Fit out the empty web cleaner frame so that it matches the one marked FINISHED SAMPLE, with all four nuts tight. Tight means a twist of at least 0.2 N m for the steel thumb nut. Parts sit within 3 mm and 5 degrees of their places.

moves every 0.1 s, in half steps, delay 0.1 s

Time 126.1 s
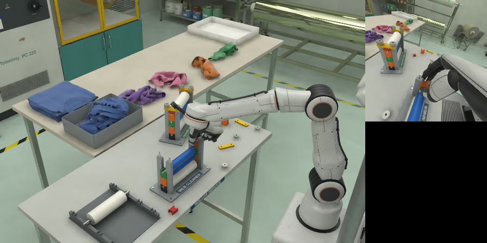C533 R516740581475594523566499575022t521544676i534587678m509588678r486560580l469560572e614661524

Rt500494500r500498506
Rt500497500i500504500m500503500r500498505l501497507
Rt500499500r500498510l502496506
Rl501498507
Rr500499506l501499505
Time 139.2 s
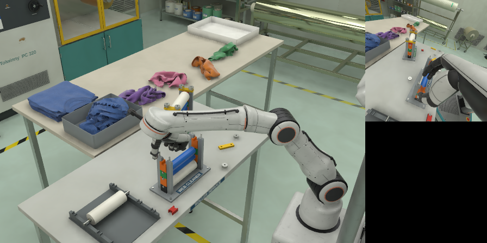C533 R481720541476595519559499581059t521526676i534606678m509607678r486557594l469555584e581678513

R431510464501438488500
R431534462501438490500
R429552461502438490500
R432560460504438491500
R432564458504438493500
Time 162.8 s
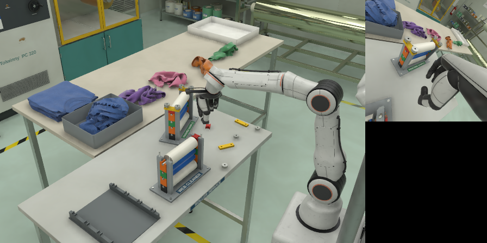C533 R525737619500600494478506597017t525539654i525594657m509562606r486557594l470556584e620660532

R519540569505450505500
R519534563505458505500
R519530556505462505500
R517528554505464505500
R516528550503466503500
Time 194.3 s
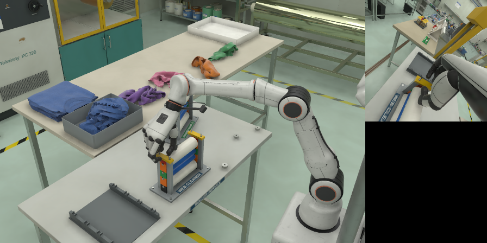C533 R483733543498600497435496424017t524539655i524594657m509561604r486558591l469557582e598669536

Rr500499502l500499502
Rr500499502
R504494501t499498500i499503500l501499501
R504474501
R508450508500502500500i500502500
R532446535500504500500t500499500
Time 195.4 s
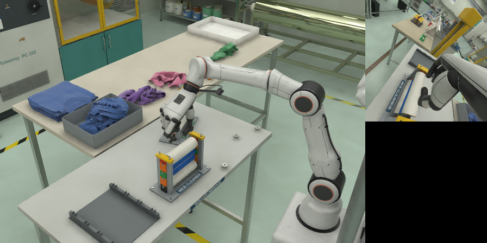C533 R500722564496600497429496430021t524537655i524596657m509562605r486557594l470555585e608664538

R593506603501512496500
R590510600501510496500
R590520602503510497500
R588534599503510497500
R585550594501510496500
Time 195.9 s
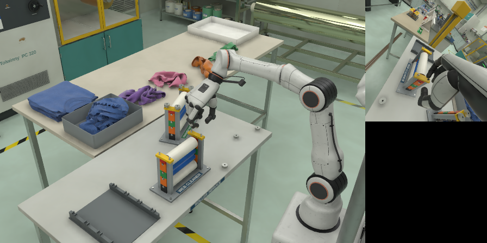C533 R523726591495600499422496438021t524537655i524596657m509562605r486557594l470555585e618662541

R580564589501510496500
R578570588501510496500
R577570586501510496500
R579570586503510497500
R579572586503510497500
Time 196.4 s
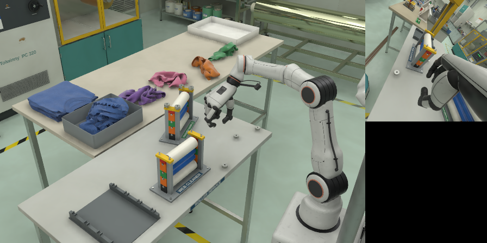C533 R544743615496600499416496445021t524537655i524596657m509562605r486557594l470555585e620664549

R578568584503510497500
R574568583503510497500
R566560573502508499500
R555550560502508499500
R541534542
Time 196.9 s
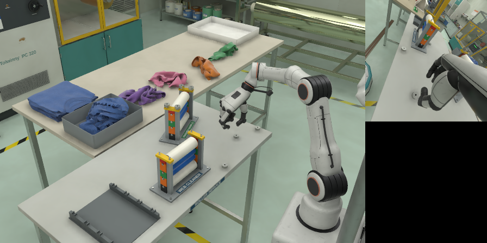C533 R563760637497600499412497453021t524537655i524596657m509562605r486557594l470555585e622669562

R525520525502502499500
R512510511502502499500
hold
hold
hold
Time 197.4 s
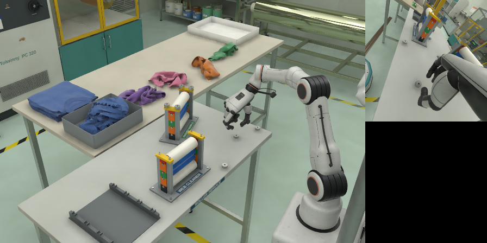C533 R567764642498600500411498455021t524537655i524596657m509562605r486557594l470555585e623672567

hold
hold
R499498496
hold
hold
hold
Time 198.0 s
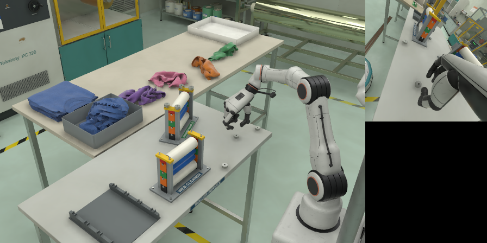C533 R567764642498600501411498455021t524537655i524596657m509562605r486557594l470555585e623672567

R500516492
R500534485500498500500
R500544485
R499544489t500503500i500497500
R501540494t501506500i501494500
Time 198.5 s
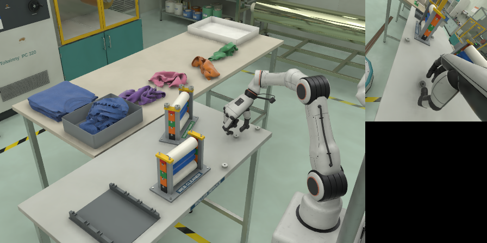C533 R567772640498600500411498454021t524537655i524596657m509562605r486557594l470555585e623672567

R501530496
R500512498t500503500i500494500
Ri500494500
Rt500501500i501494500
Rt500502500i501494499
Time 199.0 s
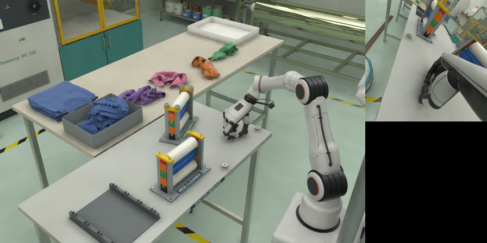C533 R567777640498600500411498454011t524543655i525588657m509561605r486557594l470555585e622673569

Rt500499500i500499499
Rt500501499i500498498r500500499l500500499
Rt500504498i500496498m500500496r500500496l500500497
Rt501506498i501494498l501500496
R500496498m500500495r500500496l501501496
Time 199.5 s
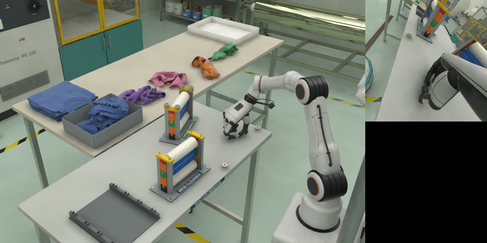C533 R567777640498600500411498454009t524543654i525585656m509562603r486557591l470556583e622673569

R497476495t501507498i501494498m500500495r500500496l501501496
R489454485r500500496
R471434461500498498500m500500496r500501496l500501497
R454426437500496498500m500500496r500501496l500501497
R442420421500494498500
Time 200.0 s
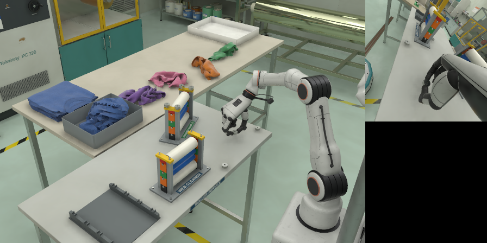C533 R563767634498600501411499454008t524544654i525585657m509562596r486557585l470557577e622670564

R438422418500494500500m500500496r500501496l500501497
R437422418500494500500
R437422416500494500500m500501497r499501497l500501498
R439422416m500502498r499502498l500501498
R437420418500496500500
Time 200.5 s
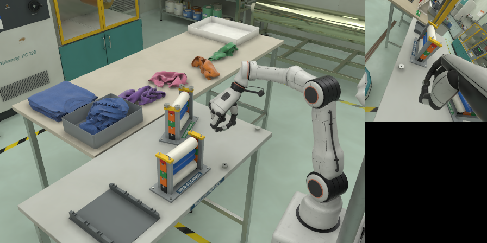C533 R546746612500600502414501449008t524544654i525585657m509562590r486558581l469559573e623663546

R438422420500494500500
R437424418498494501500m500501499r500502499
R437430416498494501500
R437436416500494502500
R445464426500496502500
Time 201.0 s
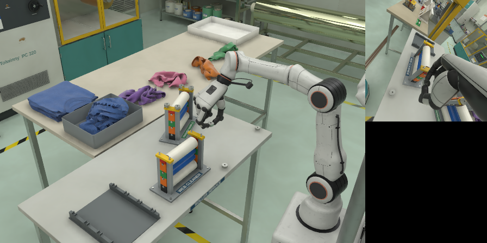C533 R529727590500600503417502445009t524544654i525585657m509564589r486561579l469559572e623660536

R452492436498496501500
R469516459
R487522480500498502500
R497516495
hold
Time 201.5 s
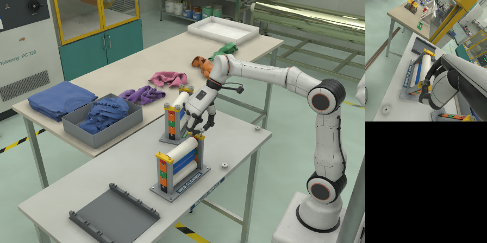C533 R520727577501600503418503442009t524544654i525585657m509564589r486561579l469559572e622660533

hold
hold
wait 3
R504498501
hold
hold
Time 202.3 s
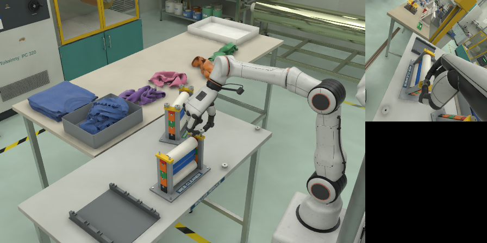C533 R520727578500600503418502442009t524544654i525585657m509564589r486561579l469559572e622660533

hold
R502500500499500504500
R502502500498500508500
R502504500496500507500
R502506499
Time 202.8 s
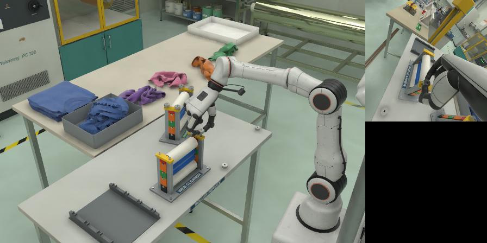C533 R520728578497600502418498442009t524544654i525585657m509564589r486561579l469559572e623660533

R502508499
R502508499
R502506499
R502508500
R502506500
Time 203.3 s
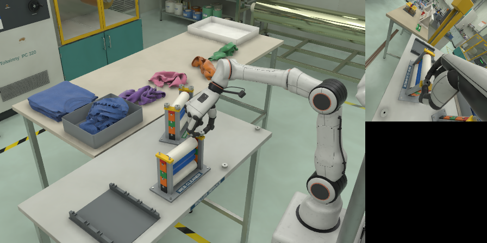C533 R520730578496600501418497442009t524544654i525585657m509564589r486561579l469559572e623660533

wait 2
Rt501503499i501497499
Rt500499500i500499500
Ri500501500
Rt500498500i500502500
Rt500498500i500502500
Rt500497500i499503500
Ri499503500
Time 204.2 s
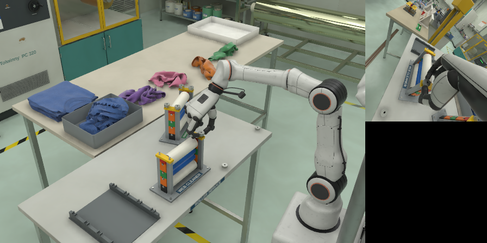C533 R520731578496600501418497442012t524542654i525587657m509564589r486561579l469559572e623660533

Rt501500500i499504499m500499503r500499502l500499502
Rt500501500m500498509r500498506l501498505
Rm500497511r500498505l502496506
R502498500500500498500m500498510r500498509l501498507
R504500501499500496500m500500507r500500506
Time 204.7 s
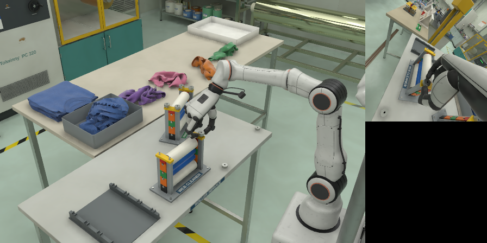C533 R520731578496600501418497442014t525541654i524592656m509562597r486559584l469557576e623660533

R504500501m500501505r500500505l500500505
R502498500499500498500r500500503
R502498500r500499504l501500503
Rr500499502
Rr500499502
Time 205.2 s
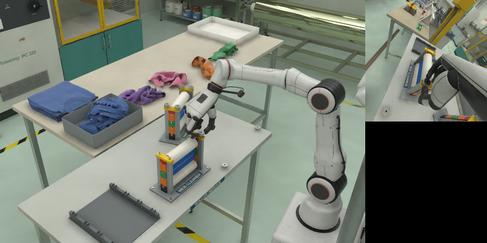C533 R520731578499600500418499442015t524541654i524592656m509562605r486558592l470556583e622660534

R504498516m500500501
R509498544
R491500537
R456500495i500497500
R459498460i500498500
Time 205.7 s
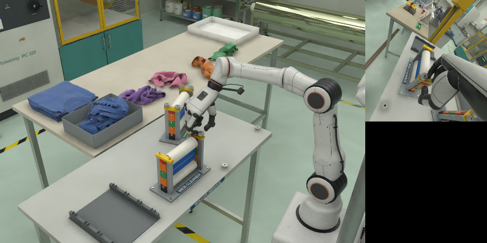C533 R520731584498600500418499442015t524541654i524593656m509562605r486557594l470556584e619661537

R506498460i500499500
R539496462
R529496445t503502501
R527498459t504504500
R550498505t503506499
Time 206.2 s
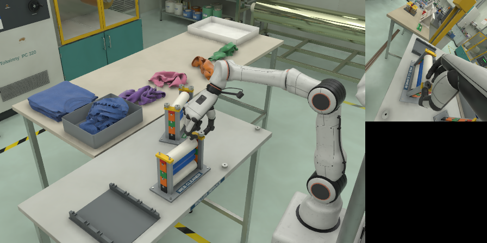C533 R519731574498600500418499442018t523537655i524592657m509562605r486557594l470556584e623660532

R546498539t501503499
R496498538t499500500
R468500537498500500500
R476502554
R477500542
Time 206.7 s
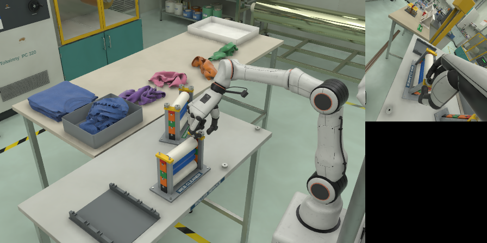C533 R522731578498600500419498442014t525542655i524594657m509562606r486557594l470556584e623660534

R452500494i501495499
R459498460i500498499
R506498460
R537496462
R528496447
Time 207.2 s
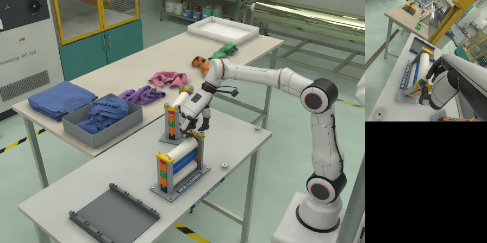C533 R516731579499600500418499442014t521541655i524591656m509562605r486557594l470556584e619661536

R527498459t505504499
R550498505t504506498
R544498536t502503499
R497498536t499500500
R468500537
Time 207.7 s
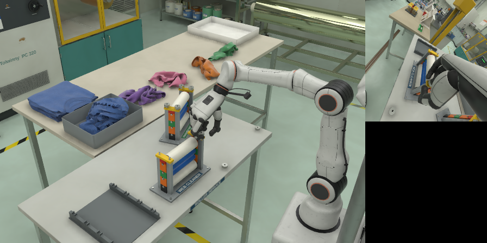C533 R526731576497600500418498442013t526542654i525591656m509562605r486557594l470556584e627659530

R475500556
R477500542i500497500
R452500494
R459498460
R508498461
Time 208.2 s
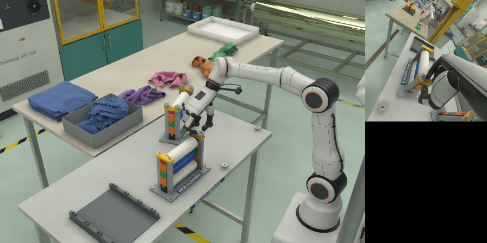C533 R516731583498600499418498442013t524542655i524591657m509562605r486557594l470556584e618662538

R537498462
R526496447
R526498461t504504499
R550498505t503506498
R544498536
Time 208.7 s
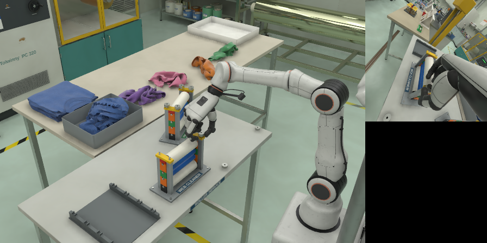C533 R520731572498600500418498442015t524540655i524591657m509562605r486557594l470556584e625659531

R497498536t500501500
R468500537t499499501
R475502556t499499500i500500499
R477500542i500497499
R452500494
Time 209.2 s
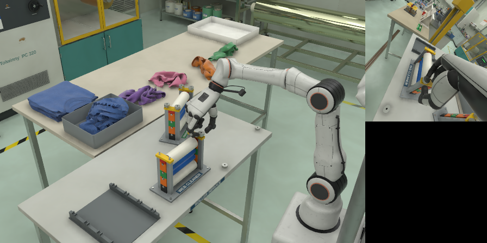C533 R521731582498600500419498442015t525542655i524595658m509562606r486557594l470556584e621661536

R459498460
R508498461
R537496462
R529496445
R527498459t504504500
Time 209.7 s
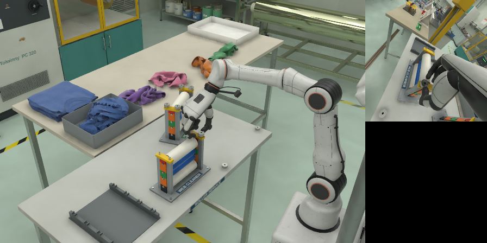C533 R518731577498600500418499442017t521538655i524591657m509562605r486557594l470556584e621660534

R550498505t503506499
R544498538
R498500539t500501500
R468500537t499499500
R475500556t499499500
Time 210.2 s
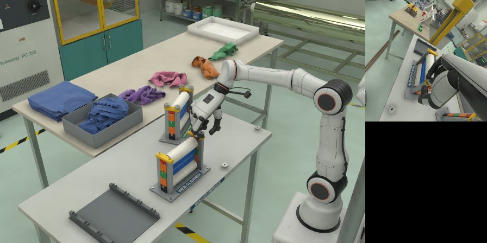C533 R524731577497600499418497442013t525543655i525592657m509562605r486557594l470556584e625659532

R477500542i500497499
R452500494
R459498460
R506498460
R537498462
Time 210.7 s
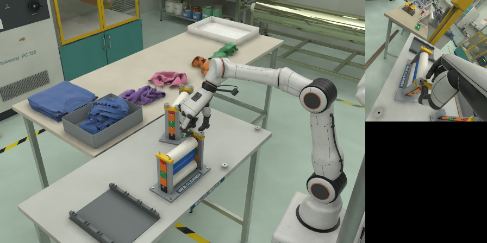C533 R514731580499600499418499442014t524542655i524592657m509562605r486557594l470556584e617662538

R529496445
R529498460t504504499
R550498505t504507499
R540500535t501503499
R490498532
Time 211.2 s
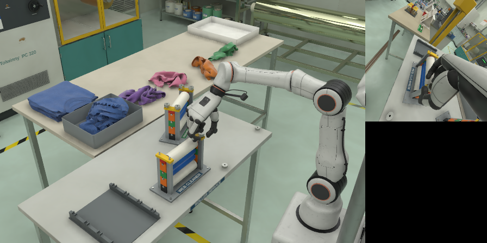C533 R524731573498600500418498442013t525542655i524592657m509562605r486557594l470556584e627659530

R461500517t499499500
R471500507
hold
hold
hold
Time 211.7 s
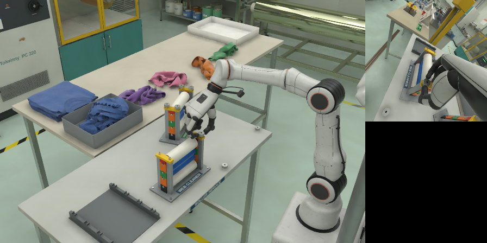C533 R520731578498600500418498442013t525542655i524591657m509562605r486557594l470556584e622660534

R507498531
R505498553
R476500523
R451500475
R480498456502500499500
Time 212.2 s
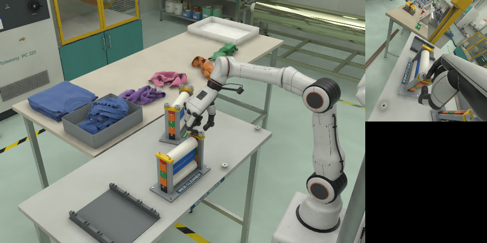C533 R518731584498600499418498442014t525542655i524592657m509562605r486557594l470556584e619661538

R526498463
R536496456
R524498446
R536498480t504505499
R556498525
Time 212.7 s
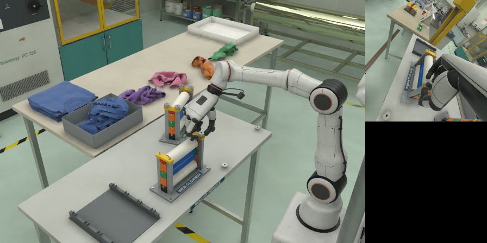C533 R520731573498600500418499442017t524538656i524592657m509562605r486557594l470556584e624660531

R525498539t500501500
R476500535
R466500543
R479500557
R468500521
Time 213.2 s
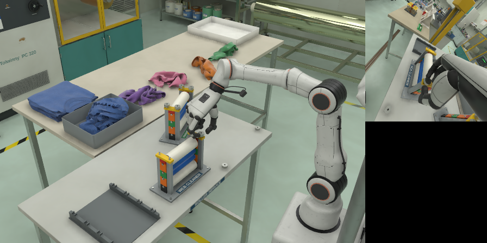C533 R521731580498600500419499442015t525542655i524595658m509562606r486557594l470556584e622660535

R449498472i501496499
R478498455i500499500
R526498461
R536496456
R524496446
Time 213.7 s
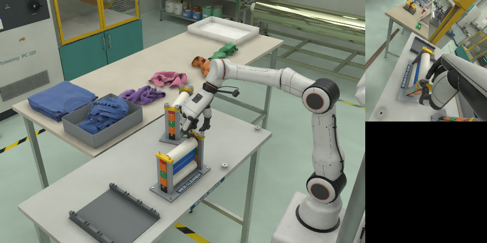C533 R517731578499600501418500442015t521540655i525591657m509562606r486557594l470556584e620661535

R536498480t504504499
R556500525t502505498
R524498541t500501500
R476498535t499500500
R466500543
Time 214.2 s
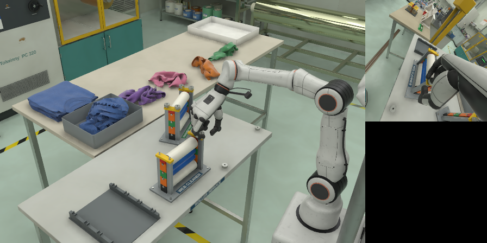C533 R526731577498600500418498442013t525543654i525591657m509562605r486557594l470556584e626659531

R479500557
R467500523i500496498
R449498472
R480498456
R526498461
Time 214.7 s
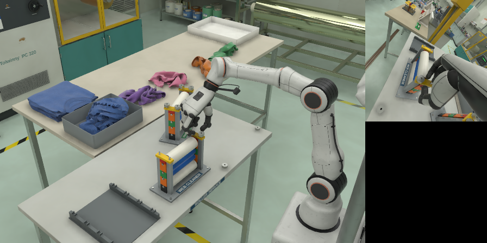C533 R515731581499600500418499442013t524542655i524591656m509562605r486557594l470556584e617662538

R536496456
R524498446t504502500
R538498481t505504499i500500501
R556498525t503505498
R523498541t500501499
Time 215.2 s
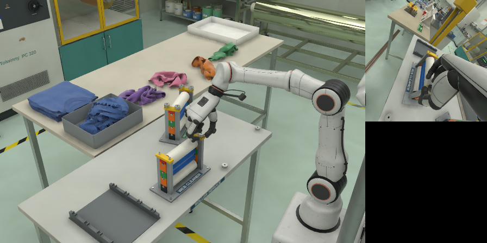C533 R522731573498600501418499442014t525541655i524591656m509562605r486557594l470556584e626659530

R476500535t499500500
R466500543i500500499
R479500557i499498499
R468500521i500496498
R449498472i500495498
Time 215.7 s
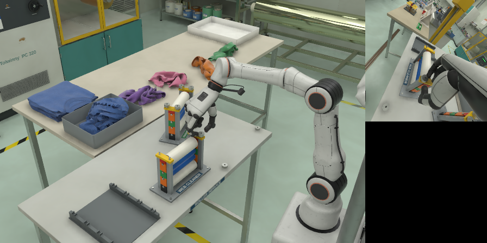C533 R520731583499600500419499442015t525542655i524595658m509562606r486557594l470556584e620661537

R478498455i500499500
R526498463
R536496456
R524498446
R538498479t505505499
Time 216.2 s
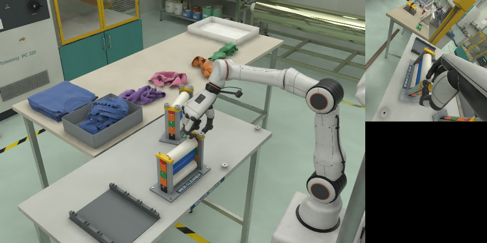C533 R519731576499600500418499442017t520538656i524591657m509562605r486557594l470556584e622660533

R554498522t503505499
R518498536t500501500
R469500525
R462500513
hold
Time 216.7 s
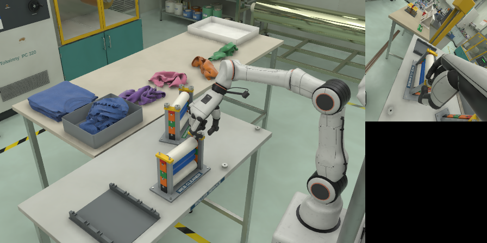C533 R522731577498600500419498442013t525542655i525591657m509562605r486557594l470556584e624660532

R500498500
hold
R502496499t500497500i500503500
R506478501t499495500i499505500
R517460504500498500500t499495500
